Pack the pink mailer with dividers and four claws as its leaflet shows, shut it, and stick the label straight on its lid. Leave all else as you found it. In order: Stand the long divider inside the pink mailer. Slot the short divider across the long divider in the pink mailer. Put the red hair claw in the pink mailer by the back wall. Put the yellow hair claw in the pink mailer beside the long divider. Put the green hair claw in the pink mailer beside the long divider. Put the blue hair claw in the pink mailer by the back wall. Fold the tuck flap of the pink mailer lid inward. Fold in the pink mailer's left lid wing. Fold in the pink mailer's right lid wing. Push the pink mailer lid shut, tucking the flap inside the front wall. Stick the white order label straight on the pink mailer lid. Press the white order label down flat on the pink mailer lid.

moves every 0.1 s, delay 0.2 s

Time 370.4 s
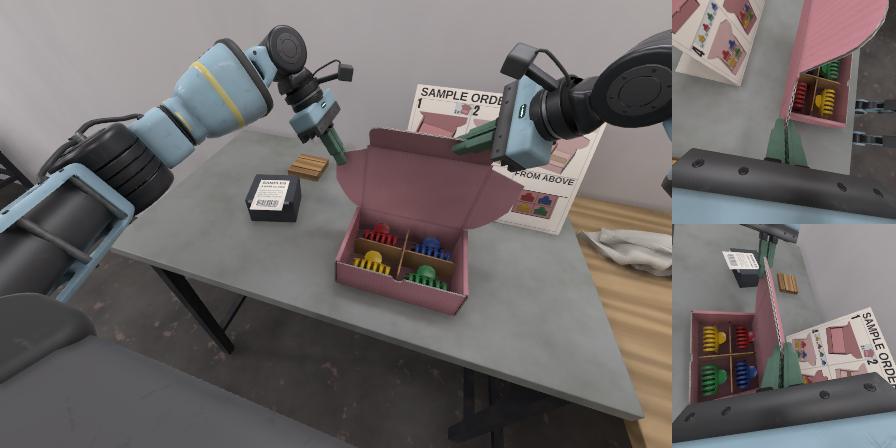C545 R549560355457564563525441577003e620543261 L505580375550585485469501405002e431552325 E519546

R499513495526500491500e506544486
R500513496526500491500e500556487
R500513497526500490500e496556486
R500513499524500491500e493548485
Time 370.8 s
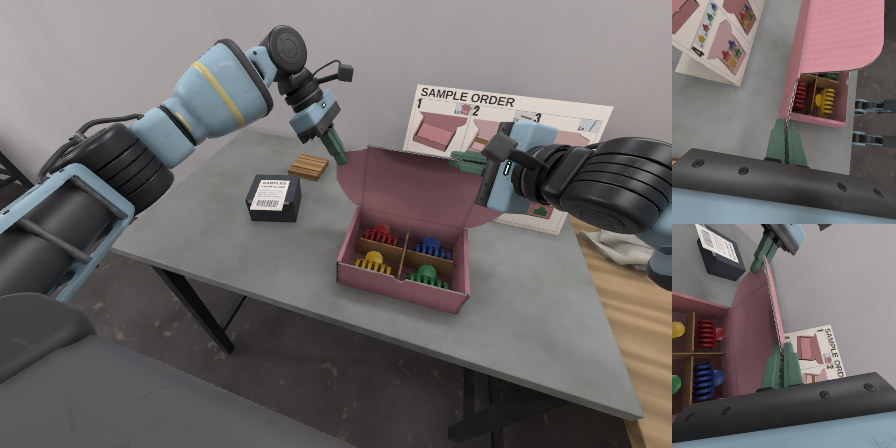C545 R549564351464536586514411544003e625555253 L505581375550585485469501405002e431552325 E519546

R500512500520500493529
R500514500511500495500
R500518499502500498500
R500520499495500500500
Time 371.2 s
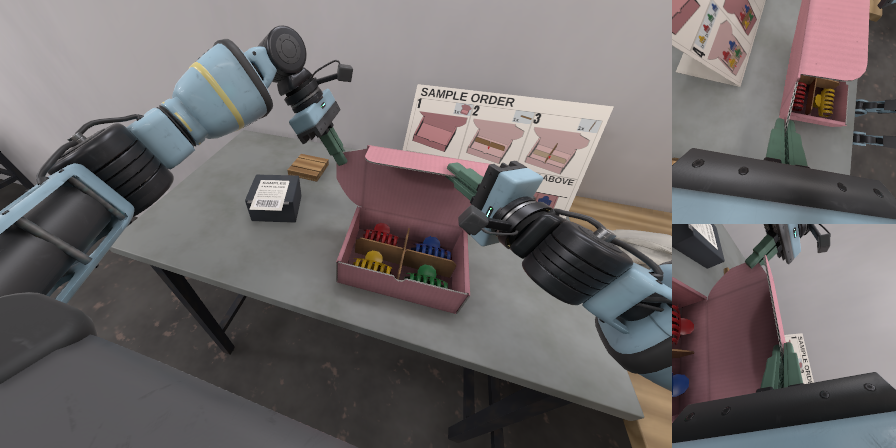C545 R548568350466506594504400507003e623577247 L505581375551585485469501405002e431552325 E519546

R500520500492501502500
R501517501491501502500
R501513501491500502500
R501512501491500502500
